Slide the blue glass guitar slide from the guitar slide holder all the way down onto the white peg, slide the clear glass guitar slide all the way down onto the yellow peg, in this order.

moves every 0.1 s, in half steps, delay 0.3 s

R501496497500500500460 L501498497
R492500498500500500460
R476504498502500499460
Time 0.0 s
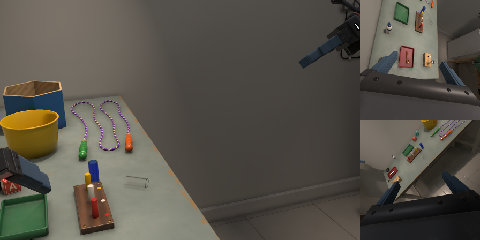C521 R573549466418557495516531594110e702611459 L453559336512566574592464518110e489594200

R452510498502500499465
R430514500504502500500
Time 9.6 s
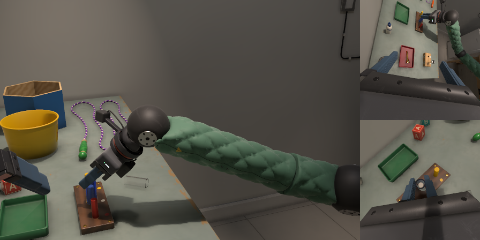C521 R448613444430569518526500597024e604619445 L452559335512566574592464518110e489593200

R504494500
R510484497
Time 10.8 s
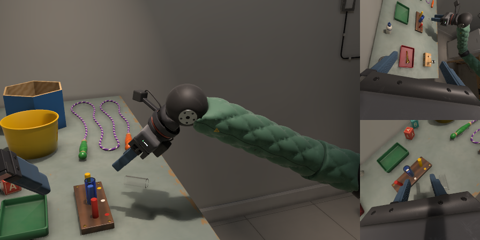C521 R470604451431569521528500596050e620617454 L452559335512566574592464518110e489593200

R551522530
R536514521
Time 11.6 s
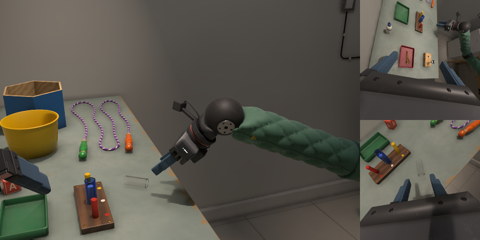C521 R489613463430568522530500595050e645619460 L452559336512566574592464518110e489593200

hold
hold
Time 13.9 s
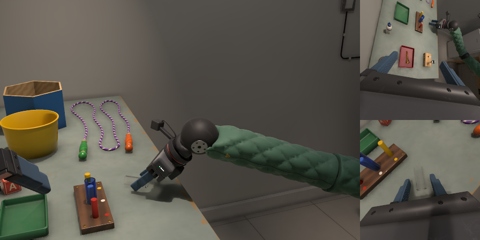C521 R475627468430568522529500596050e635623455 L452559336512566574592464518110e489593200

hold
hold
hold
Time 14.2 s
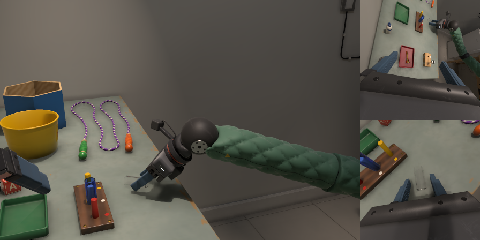C521 R475627468430568522529500596050e635623455 L452559336512566574592464518110e489593200

hold
R502494499500500500493
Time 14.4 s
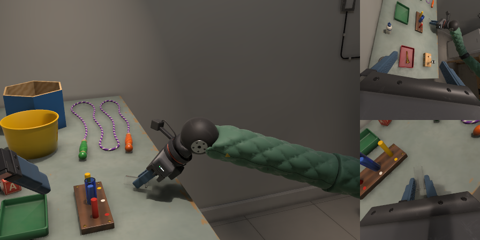C521 R475627468430568522529500596024e635623455 L452559336512566574592464518110e489593200

R499482498
R496466498498502501500
R492444495492504502500
R490432494483506503500
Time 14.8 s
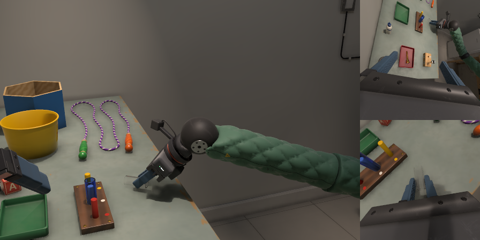C521 R475627468430568522529500596024e635623455 L452559336512566574592464518110e489593200

R489428493477508504500
R489436493471510506500
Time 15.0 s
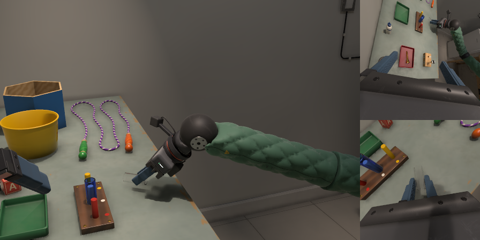C521 R474624468430568522530501595024e634622455 L452559336512566574592464518110e489593200

R486446492468512505500e450502483
R483460491467512503500
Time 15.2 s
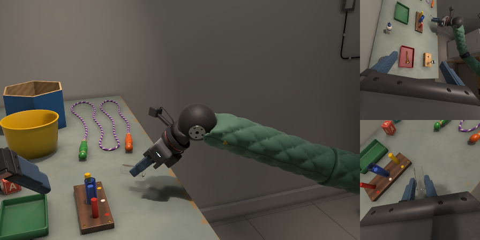C521 R473617467429568519532506595024e631620455 L452559336512566574592464518110e489593200

R485470490468512501500
R488476491468512501500
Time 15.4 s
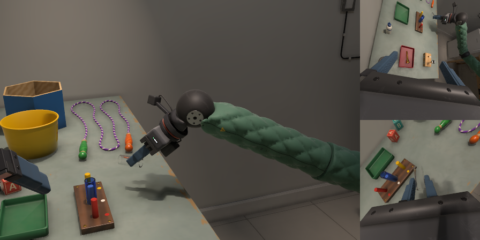C521 R471610467429569515535517592024e628619455 L452559336512566574592464518110e489593200

R490482492468514501500
R494488494465518500500
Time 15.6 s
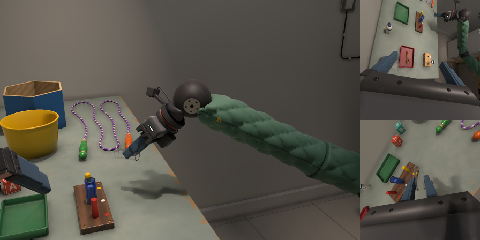C521 R469606466429569509539529587024e624620453 L452559336512566574592464518110e489593200

R498492497451538499500
R499496498436560498500
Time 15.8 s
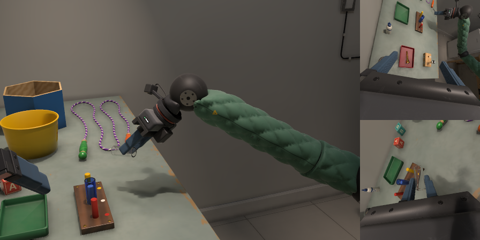C521 R468603465429570504543539582024e620620452 L452559336512566574592464518110e489593200

R501498497429572498500e454540446
R502496499426576500500
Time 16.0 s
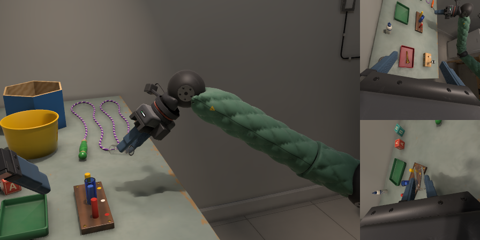C521 R467602464429571499548549573024e618621450 L452559336512566574592464518110e489593200

R502498499427574499500
R502498499426576497500
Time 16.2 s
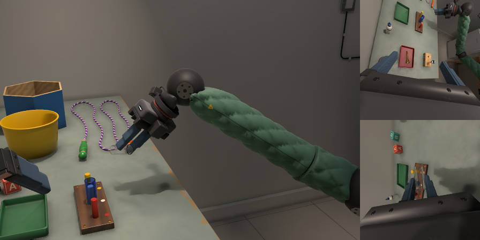C521 R467602464430571497562563548024e614624446 L452559336512566574592464518110e489593200

R502496499427574499500e444530433
R501496497429572498500
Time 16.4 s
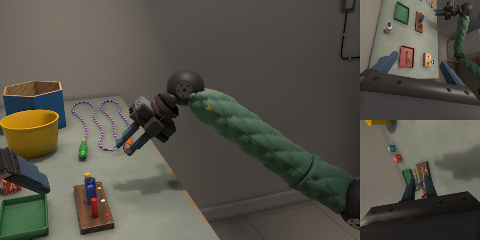C521 R467602464429571497570571510024e611629440 L452559336512566574592464518110e489593200

R498496497444550496500
R492492495459528494500
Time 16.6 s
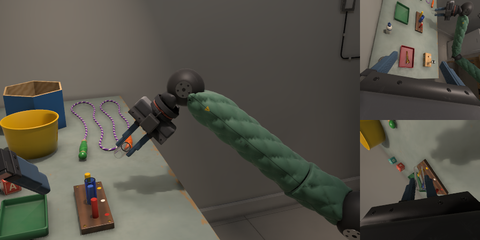C521 R467602464429571497566565462024e604634431 L452559336512566574592464518110e489593200

R487488494464518494500
R479486489466514494500
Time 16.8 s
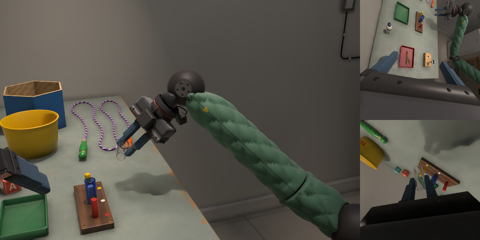C521 R467602464429571497557554438024e601636427 L452559336512566574592464518110e489593200

R470484488468514493500
R459488485469514491500
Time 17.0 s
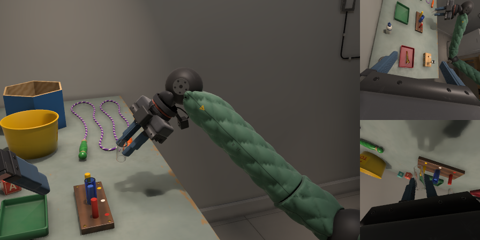C521 R466602464430572494550542424024e597636424 L452559335512566574592464518110e489593200

R449492484471514490500
R443496483473514490500e434458474
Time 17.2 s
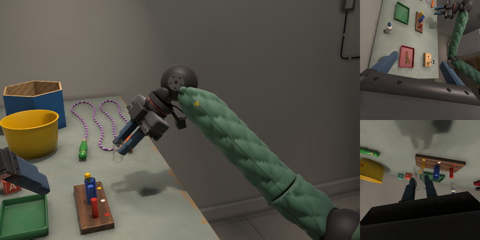C521 R464601463432572488546530417024e592634422 L452559335512566574592464518110e489593200

R446502483479510492500e441462475
R454506485487506494500
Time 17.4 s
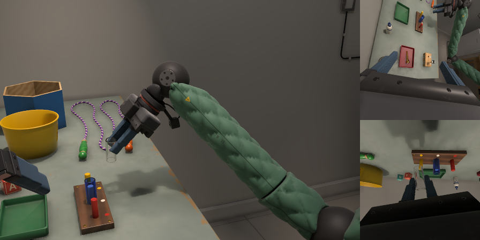C521 R459600461434573483543518411024e586630420 L452559335512566574592464518110e489593200

R472512491493504497500
R489514497
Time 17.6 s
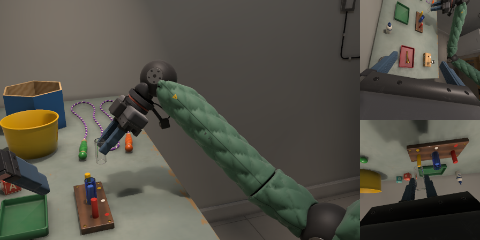C521 R452600459436574478539507408024e580626417 L452559335512566574592464518110e489593200

R501510502
hold
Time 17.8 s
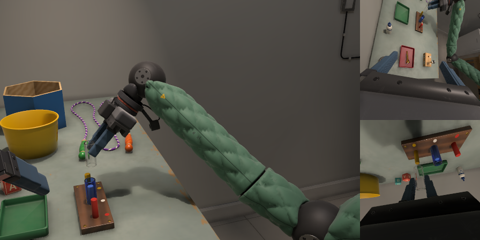C521 R447601457437574476537501407024e575624415 L452559335512566574592464518110e489593200

hold
hold
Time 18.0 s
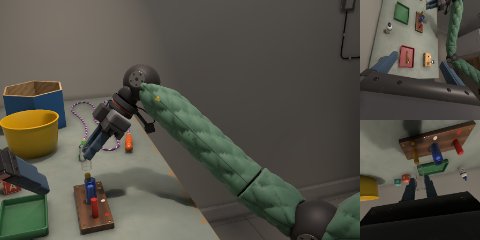C521 R445603457438574476536500407024e575624414 L452559335512566574592464518110e489593200

hold
R503498501
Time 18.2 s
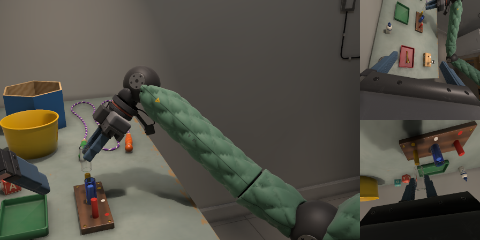C521 R445603457437574476536500407024e575624414 L452559335512566574592464518110e489593200

hold
R503496501
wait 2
R504496502
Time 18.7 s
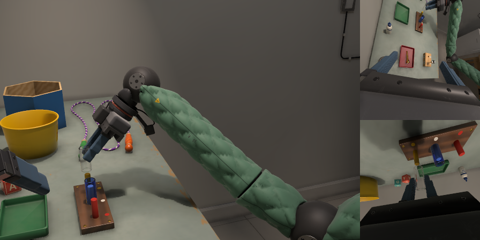C521 R445603457437574476536500407024e575624414 L452559335512566574592464518110e489593200

hold
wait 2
R504504502
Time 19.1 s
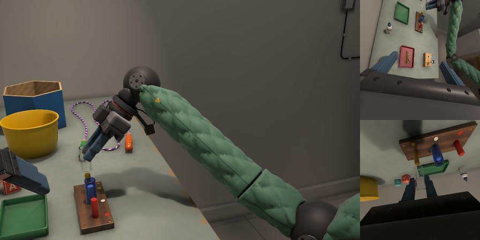C521 R445603457437574476536500407024e575624414 L452559335512566574592464518110e489593200

R504510502499500503500
R504514502
R503514501
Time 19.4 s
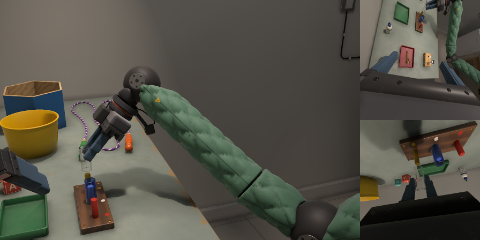C521 R445603457437574476536500407024e575624414 L452559335512566574592464518110e489593200

R503520501
R503528501
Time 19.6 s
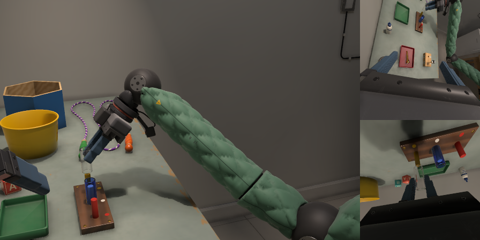C521 R445605457437573476536500407024e576624414 L452559335512566574592464518110e489593200

R503534501
R503538501
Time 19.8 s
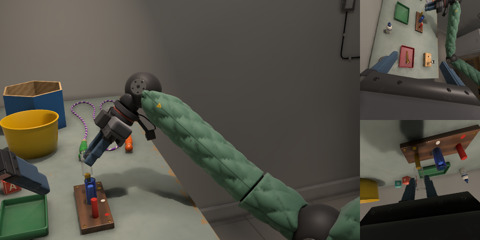C521 R445607457437573476536500407024e576625414 L452559335512566574592464518110e489593200

R503534501
R503522501
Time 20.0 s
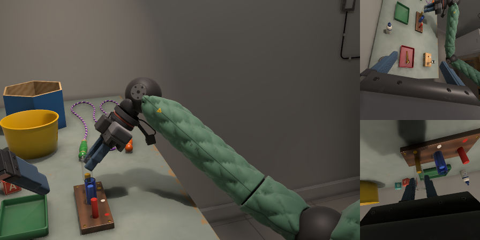C521 R445610457437573476536500407024e577627414 L452559335512566574592464518110e489593200

hold
hold
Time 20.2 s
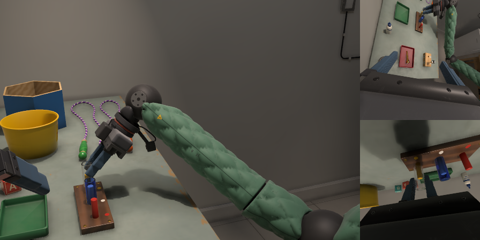C521 R445615457437573476536500407024e578629413 L452559335512566574592464518110e489593200

hold
R503498501500500500526
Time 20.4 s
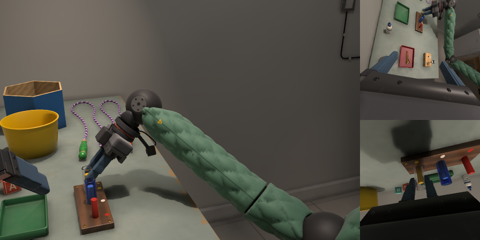C521 R445617457437573476536500407024e579630413 L452559335512566574592464518110e489593200

hold
hold
hold
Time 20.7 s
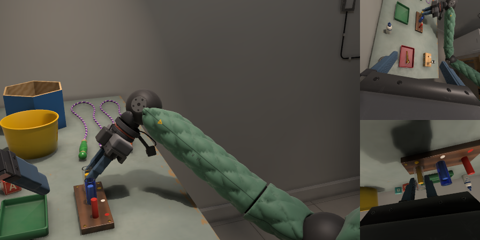C521 R445617457437573476536500407024e579630413 L452559335512566574592464518110e489593200

R504494500
R511482503e489490497
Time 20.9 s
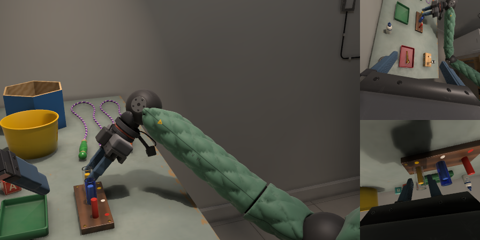C521 R445617457437574476536500407050e579630413 L452559335512566574592464518110e489593200

R517464506
R528442509
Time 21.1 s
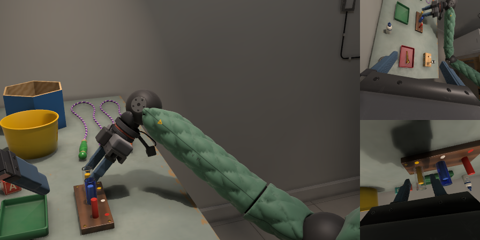C521 R445617457437574476536500407050e579630413 L452559335512566574592464518110e489593200

R539424514
R548412518
